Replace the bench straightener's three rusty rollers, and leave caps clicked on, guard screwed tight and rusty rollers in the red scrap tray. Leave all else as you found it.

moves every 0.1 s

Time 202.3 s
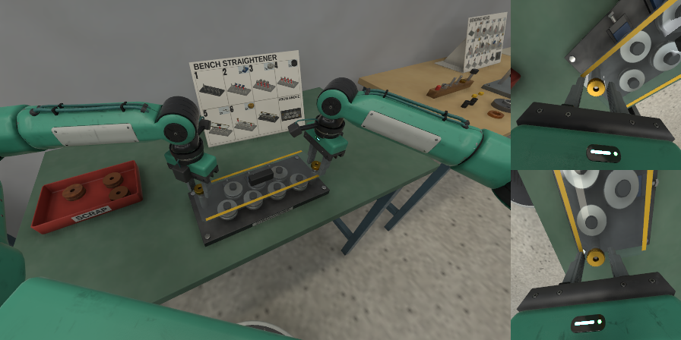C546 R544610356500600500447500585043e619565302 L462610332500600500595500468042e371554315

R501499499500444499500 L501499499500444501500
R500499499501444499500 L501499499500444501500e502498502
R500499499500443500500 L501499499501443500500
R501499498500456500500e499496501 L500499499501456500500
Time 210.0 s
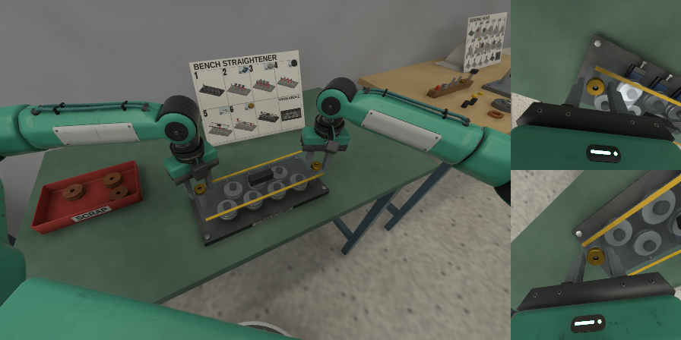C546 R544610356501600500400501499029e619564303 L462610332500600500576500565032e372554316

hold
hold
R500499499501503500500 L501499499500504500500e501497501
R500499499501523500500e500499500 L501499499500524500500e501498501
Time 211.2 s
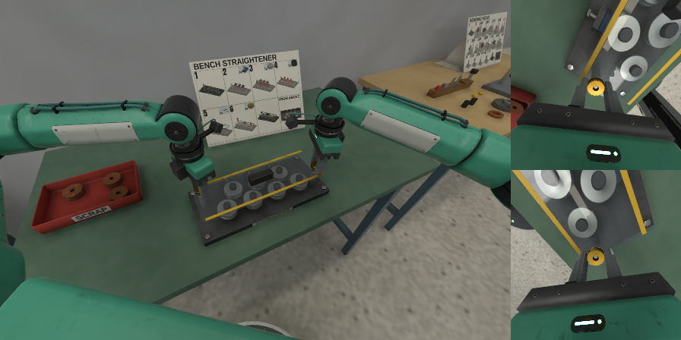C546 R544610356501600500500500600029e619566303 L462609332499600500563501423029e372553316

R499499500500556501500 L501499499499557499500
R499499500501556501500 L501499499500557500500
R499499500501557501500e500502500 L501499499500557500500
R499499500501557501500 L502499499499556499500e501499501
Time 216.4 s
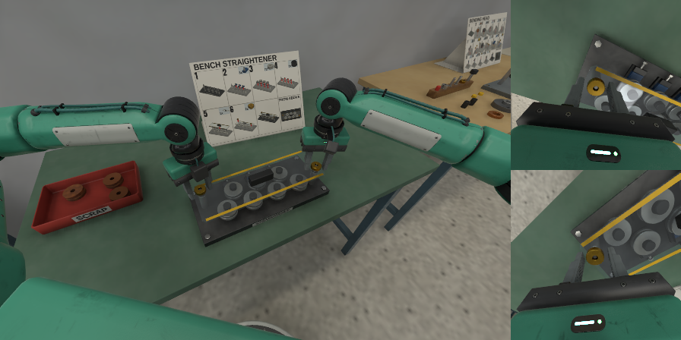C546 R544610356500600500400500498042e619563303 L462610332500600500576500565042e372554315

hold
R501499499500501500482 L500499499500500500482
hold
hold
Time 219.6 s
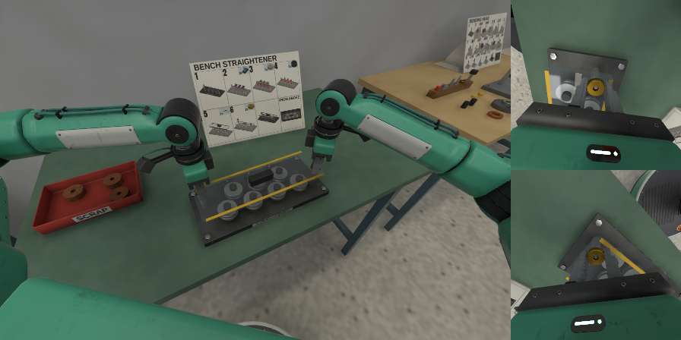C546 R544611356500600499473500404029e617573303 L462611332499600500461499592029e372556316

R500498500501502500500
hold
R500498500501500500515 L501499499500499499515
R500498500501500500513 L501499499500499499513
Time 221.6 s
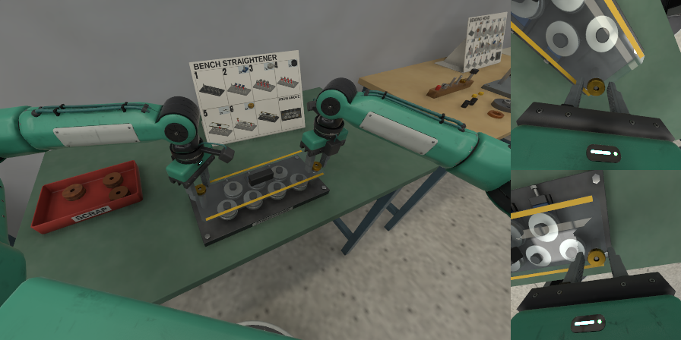C546 R544610356500600501590499544042e619567302 L462610332500600500458500409042e372555316

R501499499500443499500 L501499499500443500500
R500500499500444499500 L501499499500444500500e501499501
R500499499500444500500 L500499499500444501500
R500499499500444500500 L500499498500444501500
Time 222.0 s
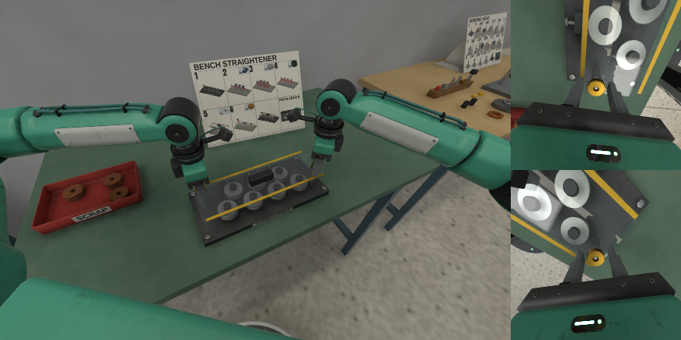C546 R544611356500600500517500598042e619566302 L462611332499600500549500413042e372555316

R501499499501444500500e500497501 L501499498501444500500e500499501
R500499499501443500500 L501499499501443500500
R501499499501444499500 L500499499500444500500
R500500499500443499500 L500499499500443500500e500499500
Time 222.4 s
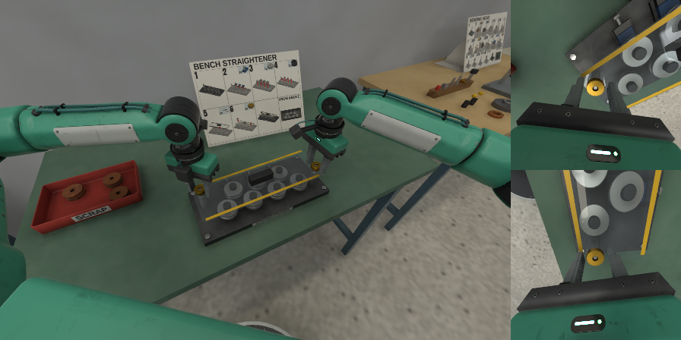C546 R544610356500600501439500579042e619565303 L462610332500600500597500477042e372554316

R500499499500443499500e499496501 L500499499501443500500
R501499498500444500500 L501499499501444501500
R501498498500444500500 L501499499500444500500
R500500499500444500500e499498501 L501500499500444500500
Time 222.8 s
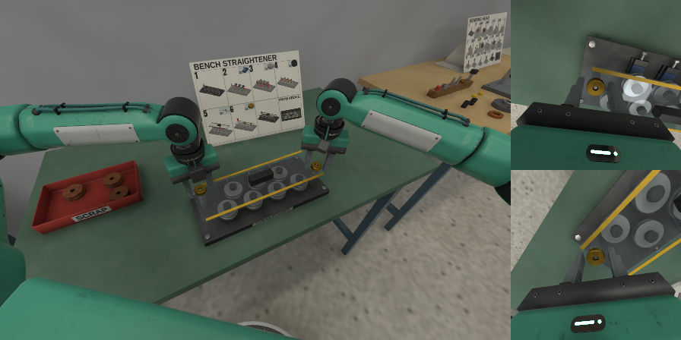C546 R544610356501600500402501518042e619564303 L462610332499600500588501548042e372554316

R500499500501447500500 L500499499500447500500
R500499499501467500500 L500499499500467500500
hold
R501499499500498500500
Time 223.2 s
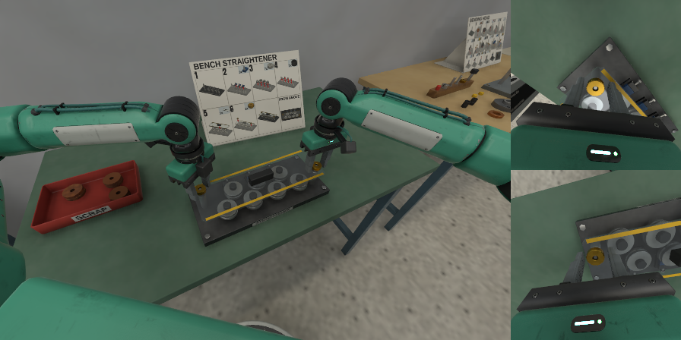C546 R544610356500600501409501458042e619563303 L462610332500600500544500590042e372554315

R501499499
R500499499500500500473 L500499499501500500473
hold
hold
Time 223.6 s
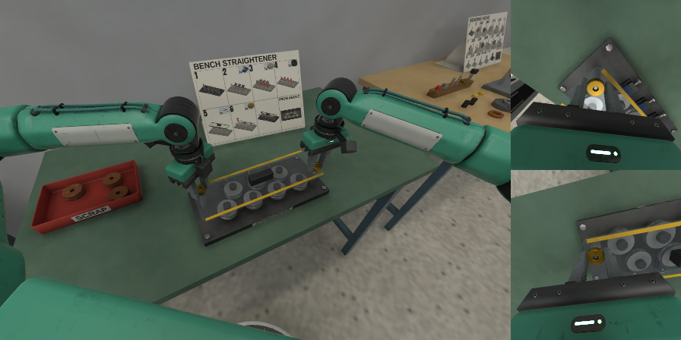C546 R544610356500600501409501458029e619563303 L462610332500600500544500590029e371554315

L501499499
R500499499500513500500 L501499499500512500500
R500499499500535500500 L501499499500535500500e501498501
R500499498500551501500e500500500 L501499499500551500500
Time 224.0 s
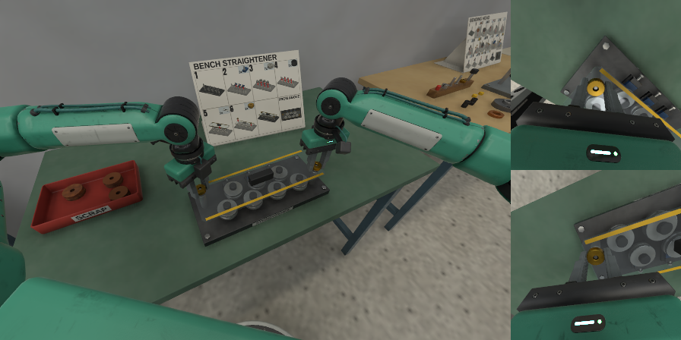C546 R544610356501600500402501479029e619563303 L462610332500600500563500578029e371553315

R500499498500557501500 L501499499499556500500
R500500498500557501500 L501499499499557500500
R500500499500556501500 L501499499499556500500
R499499499500557501500 L501499499500557500500
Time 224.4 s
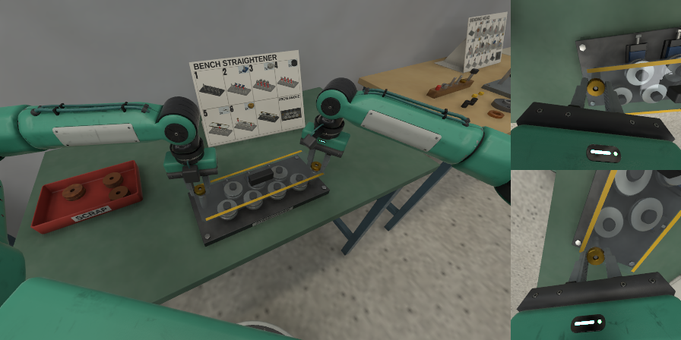C546 R544610356501600500419501559029e619564303 L462610332500600500600500505029e372554315

R499499499500557501500e499503500 L501499499500557500500e502499501
R499499499500557502500 L501499499500556500500
R499499499501556502500 L501499499499556500500
R499499499501557501500e500502500 L501499499499557500500
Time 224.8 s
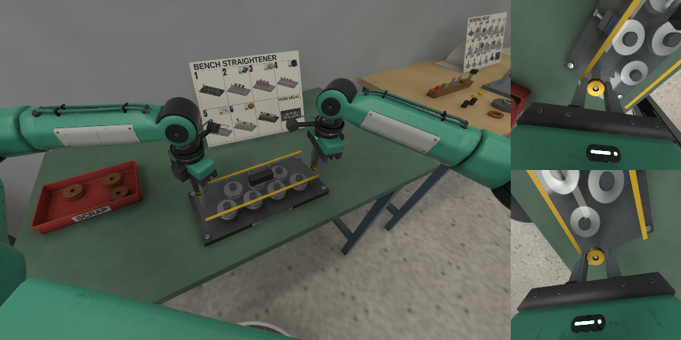C546 R544610356501600500489500599029e619566303 L462610332499600500571501429029e372555316

R499499500501557501500 L501499499500557499500e500500500
R499499500501557501500 L501499499500557499500
R499499500501557501500 L501499499499556499500
R499499500501557501500 L501499499499556500500e500499501
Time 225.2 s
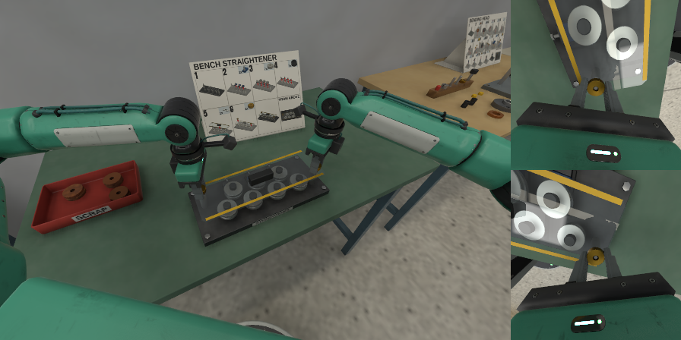C546 R544610356501600500567500574029e619566303 L462610332499600501495501400029e372555316

R499499500501557501500 L500499499499556500500
R499499501500557501500 L500499499499557500500
R499499501500556501500e498503501 L500499499499557500500
R500499501501557501500 L501499499499556500500
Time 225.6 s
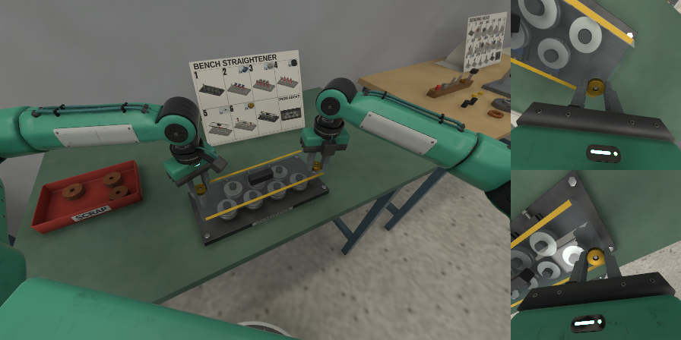C546 R544610356501600500600499500029e618568303 L462610332500600501422500437029e371555316

R500499501501557501500 L501499499499556500500e503499502
R500499501501557501500 L501499499499557500500
R500499501501557501500 L501499499499557500500
R500499501501557501500e499504500 L501499499500556500500e501500502
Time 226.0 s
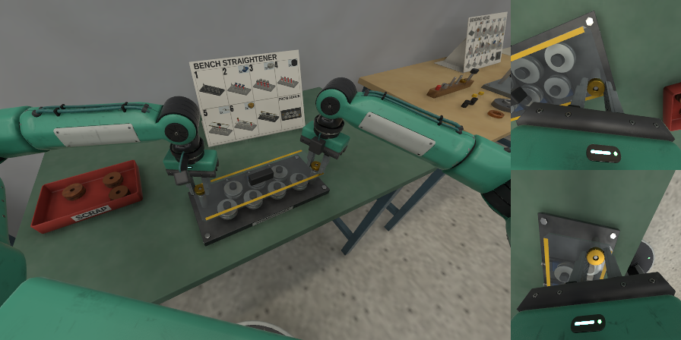C546 R544610356501600499567499426029e618570303 L462610332499600500401499515029e372555316

R500499501501557501500 L501499499500557500500
R501499500501557501500 L501499499500557500500
R500499500501558501500 L501499499499557499500e502502501
R500499500501545500500 L500499499499545499500
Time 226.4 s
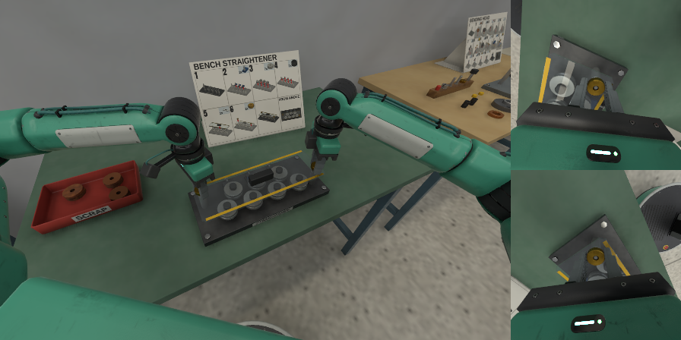C546 R544611356500600500491500400030e618573302 L462611332499600500444500583029e372556316

R500499500501523500500 L500499499500523500500
R501500500500507500500
hold
hold
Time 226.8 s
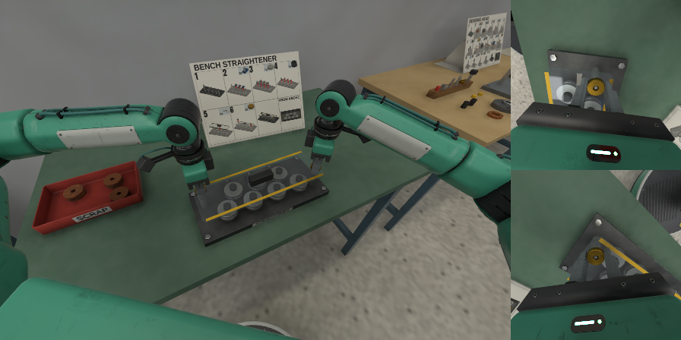C546 R544611356500600500472500404028e617574303 L462611332499600500461500592029e372557316

R501499499501501500516 L500499499500501500515
hold
hold
hold
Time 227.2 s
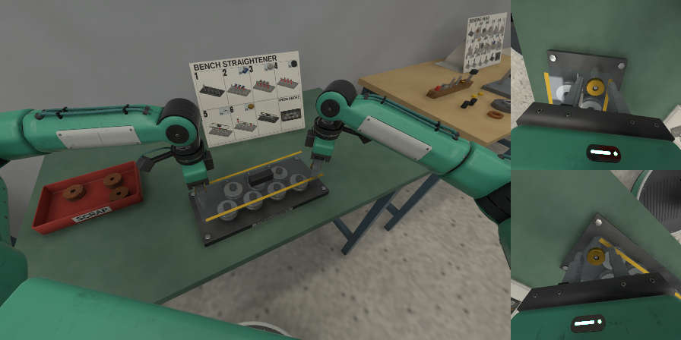C546 R544611356500600501471501404044e618574302 L462611332499600500462500593044e372556316

R500494499500500500500 L501494498
R500485499 L501485499
R500476498500500500525 L501476498500500500526
R500471497e500475504 L501471497
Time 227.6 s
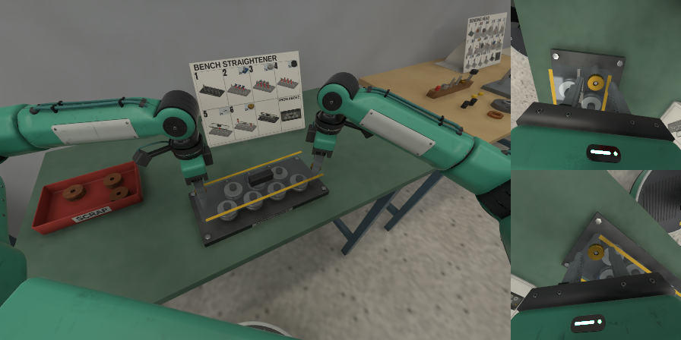C546 R544606356500600500471501404048e617571303 L462606332499600500462500593056e372554316

R500468495e504462502 L502468495e501485501
R499467492e504460500 L503466492e502481501
R498468491e502466499 L503468491e503488502
R498474492e501471499 L503474491e504490502
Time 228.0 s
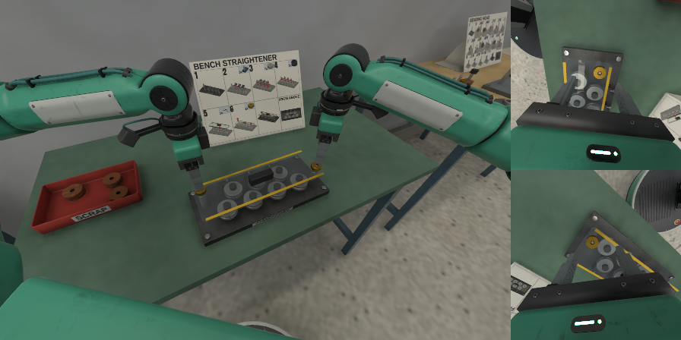C546 R543591354501600501471501404069e619554303 L463591329500600500462500593070e373547316

R499484494e500479499 L502483495e502490501
R500492497 L501492498e501495501
hold
hold
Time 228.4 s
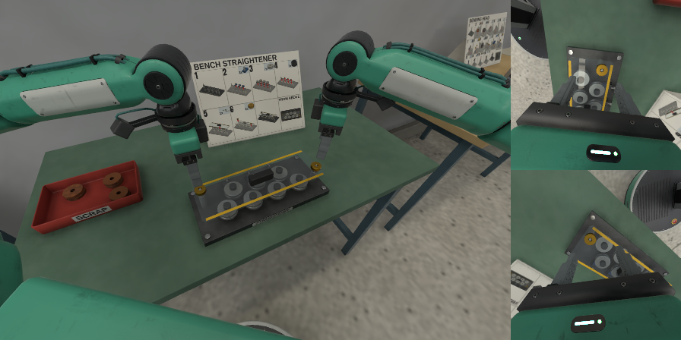C546 R543588353500600501471501404069e619549302 L463588328499600500462500593070e373545316

hold
hold
hold
hold
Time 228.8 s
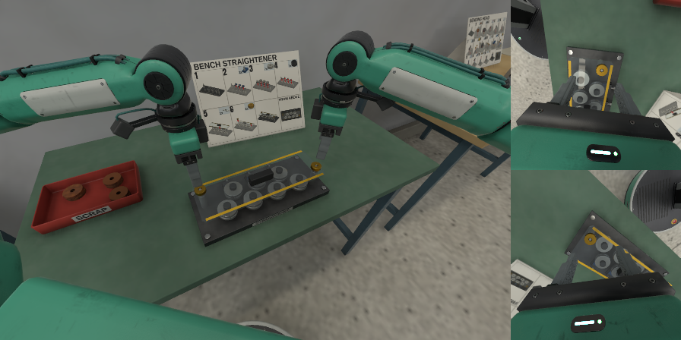C546 R543588353500600501471501404069e619549302 L463588328499600500462500593070e373545316

hold
hold
hold
hold
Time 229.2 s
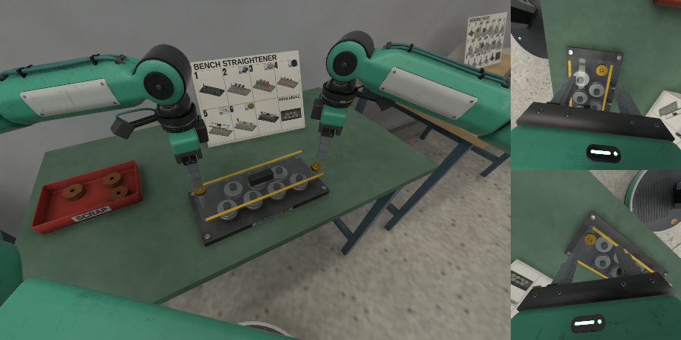C546 R543588353500600501471501404069e619549302 L463588328499600500462500593070e373545316

done
